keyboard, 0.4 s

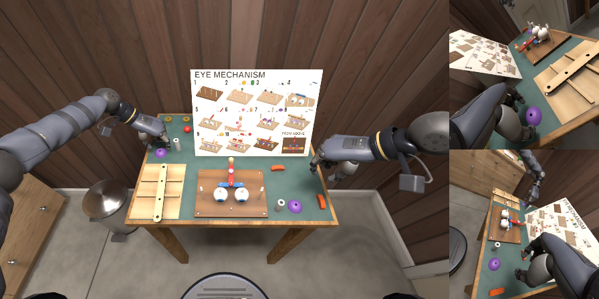R 249 438 262, 0 100 0, -87 0 50, 13, tips 15 27 124, 15 67 126, 6 43 74, -10 40 66, -21 39 60. L -242 575 461, 0 100 -1, -100 0 1, 33, tips 15 -14 124, 15 -80 126, 6 -44 74, -10 -40 66, -21 -39 59. Base. Head 0 52. Camera 1472, 0 79 61, 100 0 0

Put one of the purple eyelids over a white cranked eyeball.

R> d1 L> f3
